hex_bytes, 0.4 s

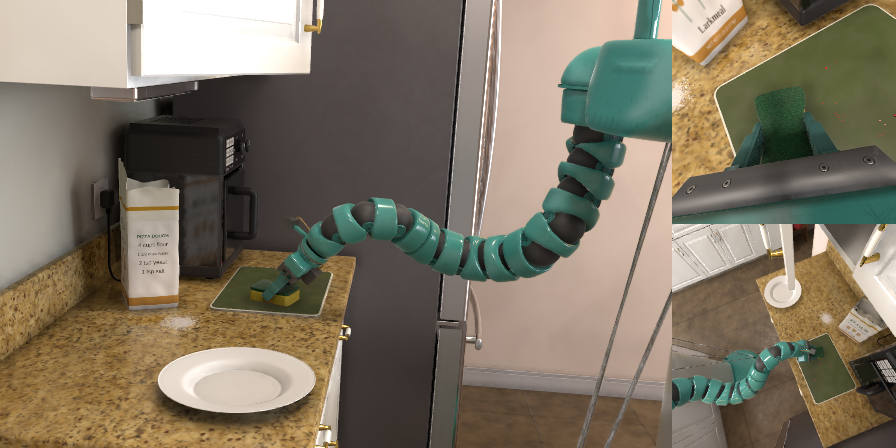R -110 519 1613, -60 75 26, 39 0 92, 52. Camera 545, 1 22 98, 100 -5 0

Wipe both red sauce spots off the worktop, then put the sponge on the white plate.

8B36EE7308018007FF89E
